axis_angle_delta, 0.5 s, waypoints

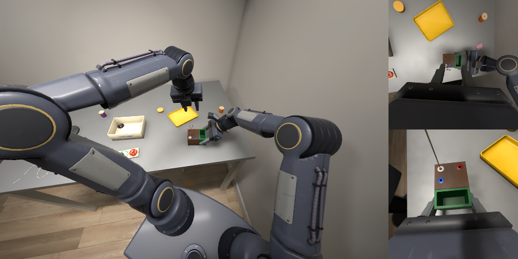R 427 192 36, -31 59 -74, 88 47 0, 70. L 405 242 250, 29 -2 -96, 40 -90 14, 40. Camera 40 37 629, 55 29 -78, 47 -89 0

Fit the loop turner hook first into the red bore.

right position: 2.6 0.0 5.3; rotation: 0.01 0.04 -1.00 2.8; gripper: 6.0
left position: 0.1 0.1 -0.1; rotation: 0.06 -0.14 -0.99 2.4
